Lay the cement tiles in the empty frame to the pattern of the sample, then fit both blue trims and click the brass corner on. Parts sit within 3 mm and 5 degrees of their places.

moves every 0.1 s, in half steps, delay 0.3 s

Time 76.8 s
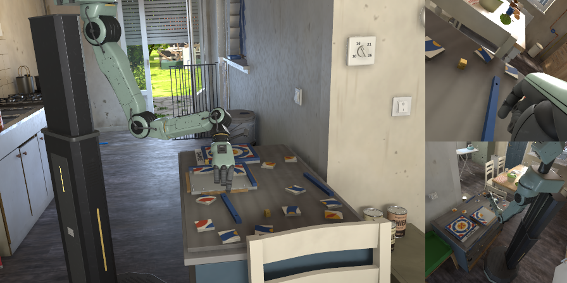C516 R509637576500600500499500400037t520518637i520595639m508552589r486549580e425589637

R501498502e502510499
Re504518499
Re504522499
Re506524498
Re506528498
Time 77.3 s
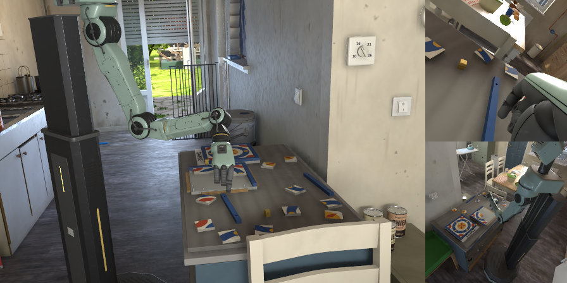C516 R509637576500600500499500400037t520518637i520595639m508552589r486549580e425589637

Re508532498
Re508534498
Re510536497
Re511536496
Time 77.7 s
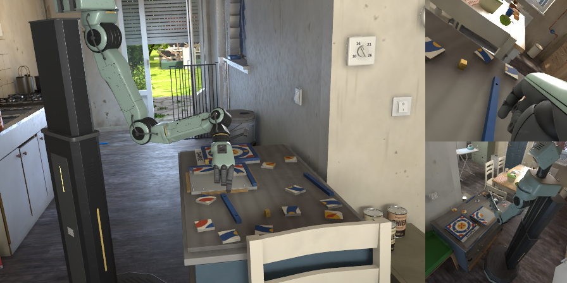C516 R509636576500600500499500400037t520518637i520595639m508552589r486549580e425595637

Re511536494
Re513534494
Re513534494
Re513534494
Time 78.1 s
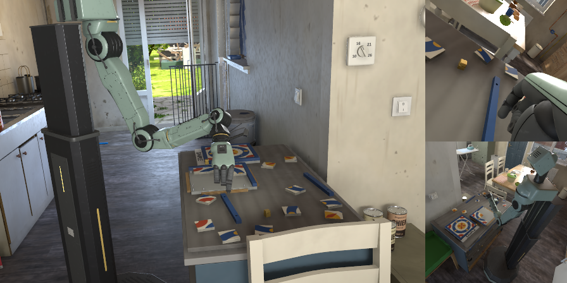C516 R509637576500600500500500400037t520518637i520595639m508552589r486549580e427603636

Re515534493
Re515534493
Re517532493
Re517532493
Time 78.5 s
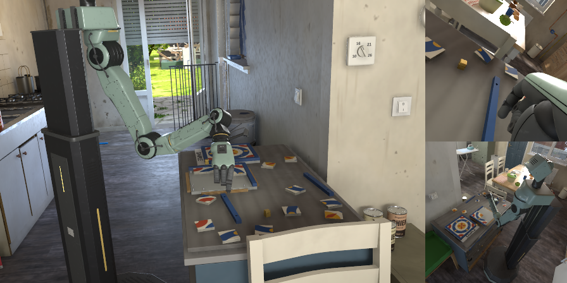C516 R509637576500600500499500400037t520518637i520595639m508552589r486549580e430610635

Re517532493
R500500500e515526493
Re511520494
Re510516497
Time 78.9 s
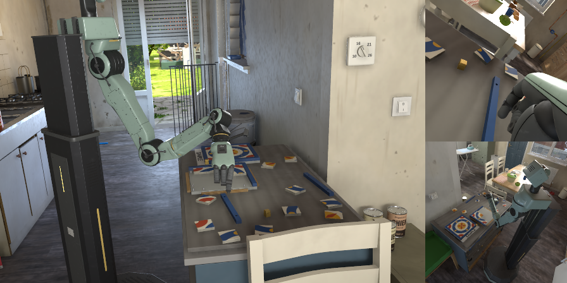C516 R509636576500600500499500400037t520518637i520595639m508552589r486549580e433618634

Re508514498
R500502500
Re504506499
hold
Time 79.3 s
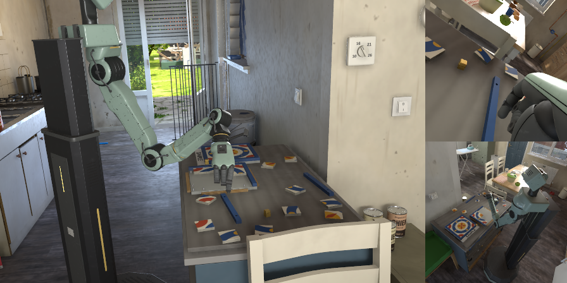C516 R509636576500600500500500400037t520518637i520595639m508552589r486549580e435623633

hold
hold
hold
R505502488
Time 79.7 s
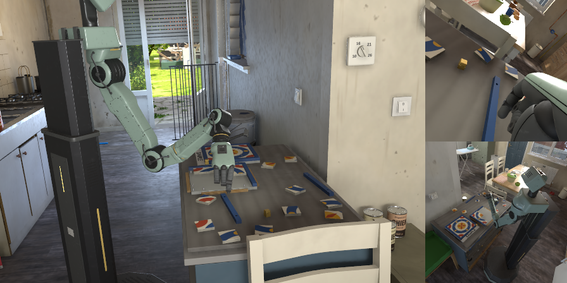C516 R509637576500600500499500400037t520518637i520595639m508552589r486549580e436625633

R510502474500502500500
R521500449
R531500425500504500500
R540500407502504499500
R544500395499504498500
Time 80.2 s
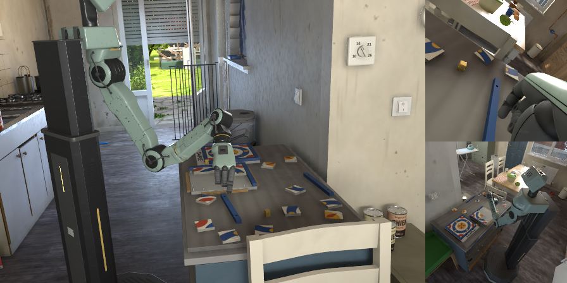C516 R510637574500600500499500400037t520518637i520595639m508552589r486549580e438624631

R545498391499506498500
R545498393499506498500
R542498402497504499500
R538500410497504499500
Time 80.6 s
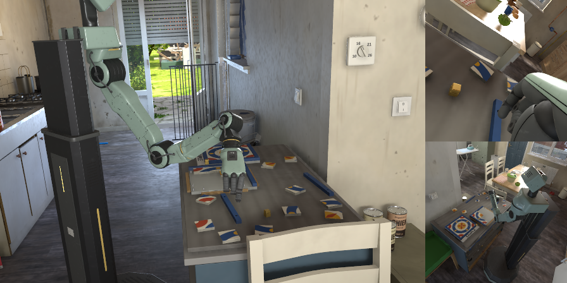C516 R518637554499600501496501400037t520518637i520595639m508552589r486549580e446615621

R533502420497504497500
R527508435497504497500
R524512444
R522514451497502499500
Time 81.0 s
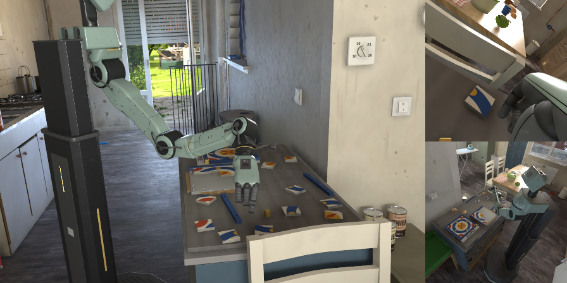C516 R527637533499600501492501400037t520518637i520595639m508552589r486549580e456601608

R517514461
R511512475
hold
hold
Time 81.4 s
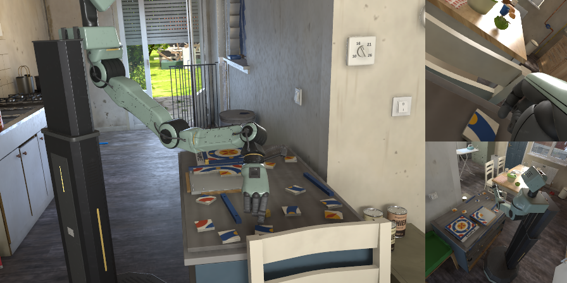C516 R533640520499600501490501401037t520518637i520595639m508552589r486549580e462588599

hold
hold
R500522500
R501540502497502499500
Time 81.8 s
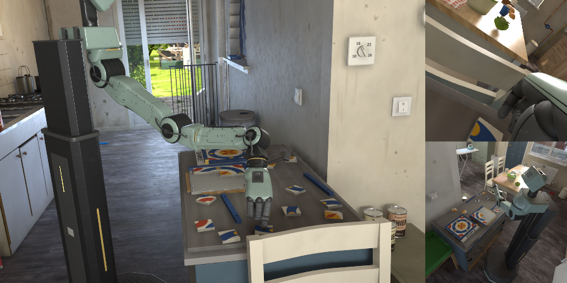C516 R534641516500600500490500401037t520518637i520595639m508552589r486549580e463584597

R501538502
R501526502t500502497i500498497
R500516500500500500500t502505491i502495491
R497516499t502508492i502492492
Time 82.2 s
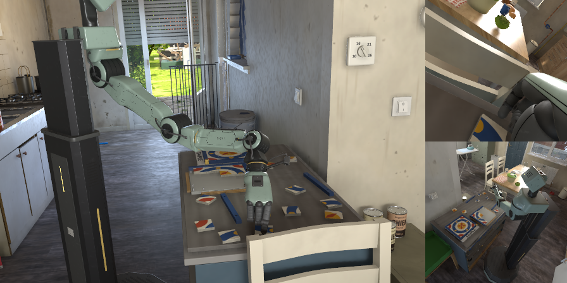C516 R534646517500600500489500401037t520518637i520595639m508552589r486549580e463584598

R499512498t501507496i501496498
R500506500t499501503i500498502
R500506500t499503503i500495502m500500497r500500497
Rt500505502i501493500m500500496r500500496
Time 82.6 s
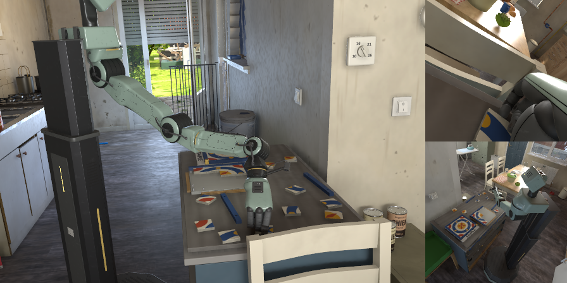C516 R534650517500600499489499401031t522522630i522591631m508552589r486549580e464584597

Rm500500496
Rt500507498i501493497m500500496r500500497
Rm500500496r500500497
hold
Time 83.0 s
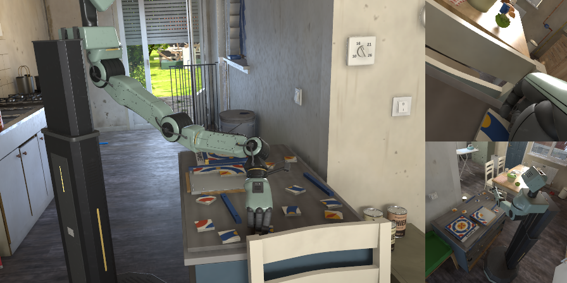C516 R534650517501600499489499401031t521522632i521591634m508553587r486549577e464583597

R498506501i501493499m500500496r500501497
R498490501
R499474503t500507500m500500496r500501497
R497458511500494500500
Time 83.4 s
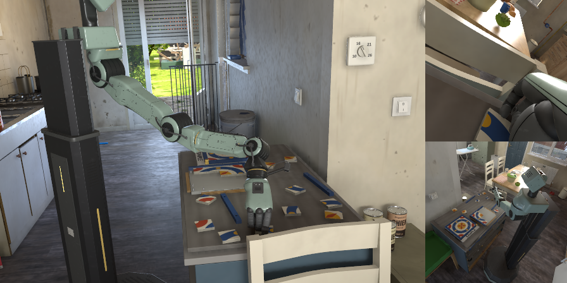C516 R534650517500600499489499401031t521522631i521591632m508553582r486549573e464583597

R495452525500488500500m500501497r500501497
R493460536500482500500
R492470547501478502500
R491478551503476501500r500501499
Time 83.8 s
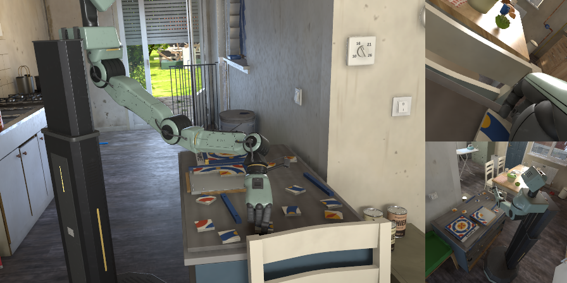C516 R534645517500600499491499400031t521522632i521591633m508553578r486550570e462587599

R489482558502472499500
R487490571502466499500
R485496583501460502500
R482500594501454502500
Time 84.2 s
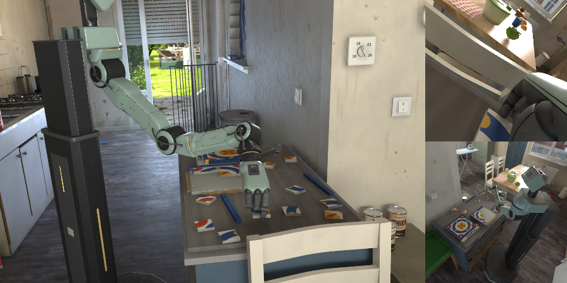C516 R532638527500600500506500400032t521522632i521591633m508554576r486551568e456599605

R482502607503448501500
R480502616503444501500
R479500618503442501500
R478500622503442501500
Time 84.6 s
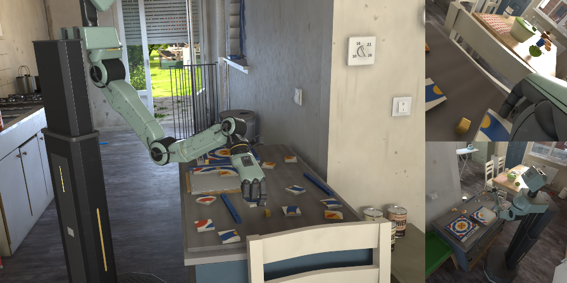C516 R529636544500600499535499406032t521522632i521591633m508554576r486552568e447612614

R478500622502440499500
R478502622503440501500
R478502621503440501500
R478502622503440501500
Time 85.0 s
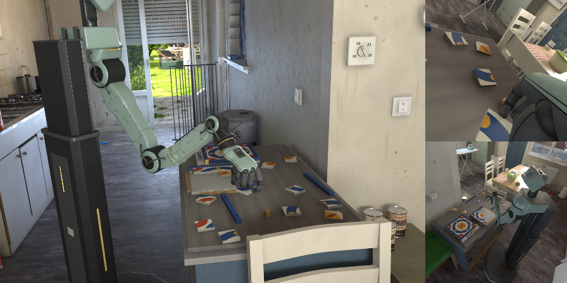C516 R524636570500600499571500429032t521522632i521591633m508554576r486552568e435623625

R478502622503440501500
R481504617504444501500
R483512604504450501500
R486518582503460501500
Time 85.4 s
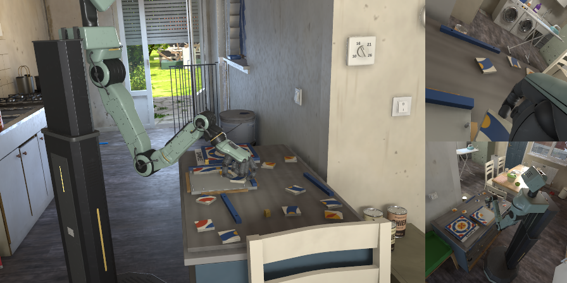C516 R519637596500600498594499467032t521522632i521591633m508554576r486552568e426629633

R491520556503472501500
R495514531503484501500
R500508513
hold
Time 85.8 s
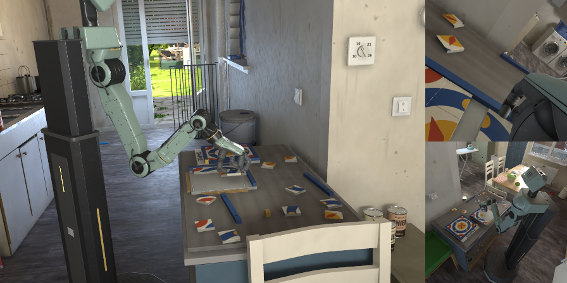C516 R515639619500600499600500504032t521522632i521591633m508554576r486552568e420632638

R500500500
R500498500502500499500
hold
R500500500
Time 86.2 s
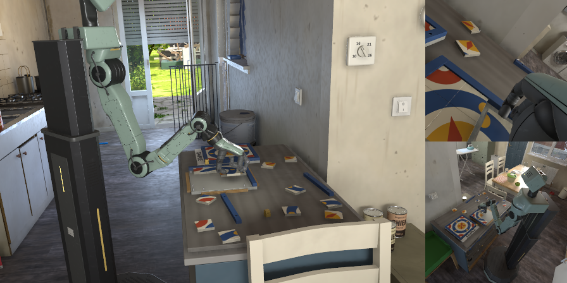C516 R515641623500600499599500511032t521522632i521591633m508554576r486552568e419632639

R500506500
R500520500501502496500
R500528500
R500524500
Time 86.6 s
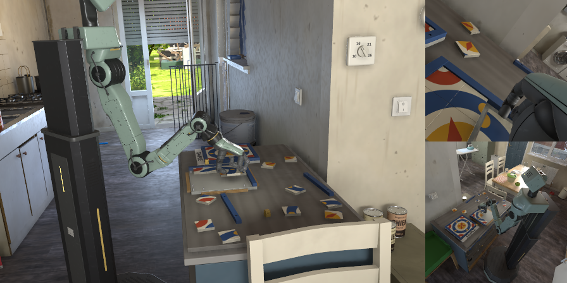C516 R515641623500600500599500511032t521522632i521591633m508554576r486552568e419632639

R501516502499500498500
R499508504
R500502506t500504499i500496499
R499498504t500501500i500499500
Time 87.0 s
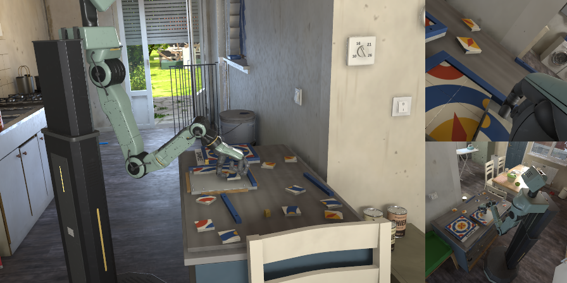C516 R515646623502600501599498510032t521522632i521591633m508554576r486552568e416633640

R498494501t500499501i500500501
R500492500t500499502i500501502
R499490498500500494500t498499503i500501503
R496488495502498479500t499499503i499501503
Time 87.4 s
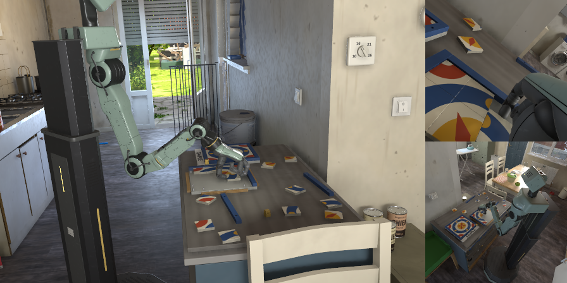C516 R515646624502600500599498510032t521521632i521591633m508554576r486552568e415634641

R498488494503498472500t499499503i499502504m500499503r500499502
R503492497503498478500t500498502m500499507r500499506
R513496502502500487500m500498509r500499506
R527500504500500494500m500500507r500499507
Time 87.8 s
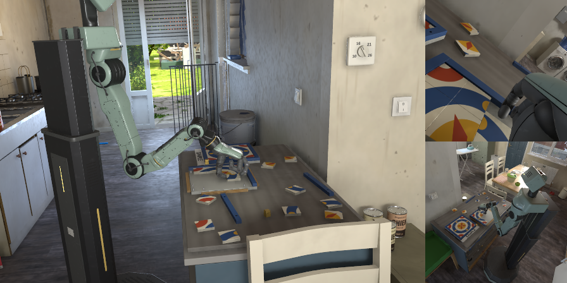C516 R515644623509600501599491511035t519519635i521593636m508554576r486552568e412634641

R533500506m500500505r500498505
R533500506t501500500
R527500504
R517500501
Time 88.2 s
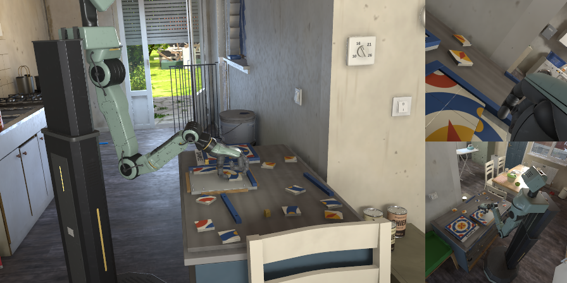C516 R519643623521598502597479511037t519517638i520594639m508552585r486550574e408635642

R509500501
hold
hold
R498488501
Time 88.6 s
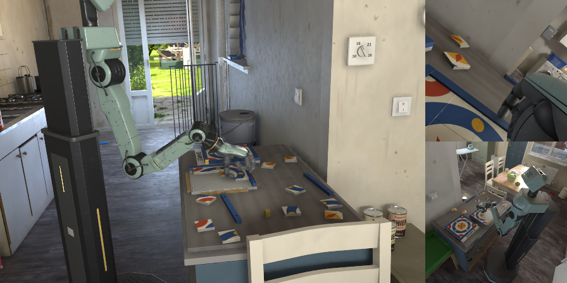C516 R524643624521598502597479511037t520517638i520594639m508552587r486548577e413634641

R496476501t500501500
R504470507501502508500
R518472517499502515500m500500501r500500501
R541484537498504520500m500500502r500500502
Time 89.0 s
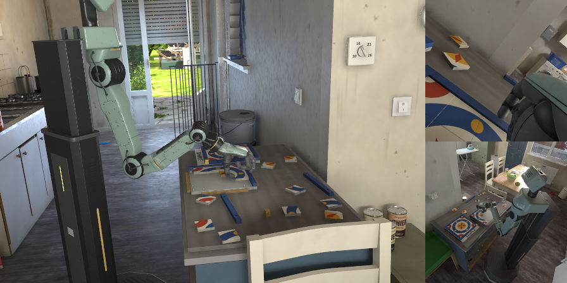C516 R524642624521598502597479511037t520517638i520594639m508552587r486548577e413634641

R559496553498506520500
R571498565498506520500i500501500
R578498574499506517500
R581498577499508511500
